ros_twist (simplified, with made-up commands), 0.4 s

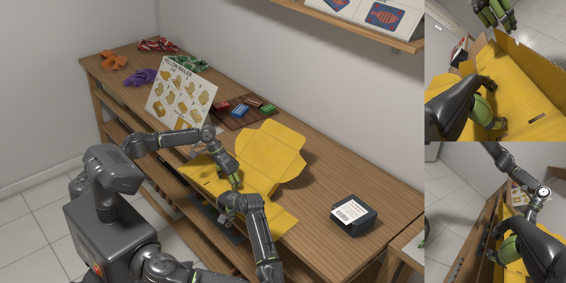R 417 -99 898, 13 15 -98, 12 98 17, 28, tips 15 24 124, 23 67 125, 6 68 125, -10 41 66, -21 39 60. L 568 51 857, 13 -1 -99, -2 100 -1, 71, tips 14 -4 124, 24 -90 125, 6 -90 125, -10 -41 64, -21 -39 58. Base. Camera -303 -823 2022, 53 59 -61, 74 -67 0

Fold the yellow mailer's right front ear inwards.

right_twist: {linear: {x: -0.012, y: -0.103, z: -0.025}, angular: {x: 0.44, y: 0.07, z: -0.50}}
right_gripper: {position: 0.017}
right_thumb: {thumb_x: 0.000, thumb_y: 0.012, thumb_z: 0.001}
right_index: {index_x: 0.000, index_y: -0.008, index_z: 0.000}
right_middle: {middle_x: 0.000, middle_y: -0.008, middle_z: 0.000}
right_ring: {ring_x: 0.000, ring_y: 0.000, ring_z: 0.000}
right_little: {little_x: 0.000, little_y: 0.000, little_z: 0.000}
left_twist: {linear: {x: 0.000, y: 0.000, z: 0.000}, angular: {x: 0.00, y: 0.00, z: 0.00}}
left_gripper: {position: 0.074}
left_thumb: {thumb_x: 0.000, thumb_y: 0.003, thumb_z: 0.000}
left_index: {index_x: -0.002, index_y: -0.002, index_z: 0.001}
left_middle: {middle_x: 0.000, middle_y: 0.000, middle_z: 0.000}
left_ring: {ring_x: 0.000, ring_y: 0.000, ring_z: 0.000}
left_little: {little_x: 0.000, little_y: 0.000, little_z: 0.002}
cmd_vel: {linear: {x: 0.000, y: 0.000}, angular: {z: 0.000}}
